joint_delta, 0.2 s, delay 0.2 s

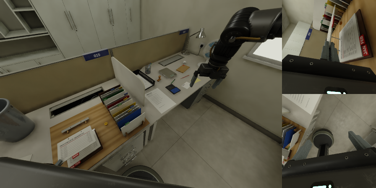R joints 125 28 -126 90 -72 31 147, 569 -285 428, 0 0 -100, 0 -100 0, 110. L joints -49 54 -44 86 78 38 -21, 160 475 124, 97 -24 -7, -9 -8 -99, 3. Torso joints 830. Base. Camera 130 10 777, 69 8 -72, 12 -99 0

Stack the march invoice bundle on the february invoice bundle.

R500500500500500500500500 L507481512478497518510497 B500500500
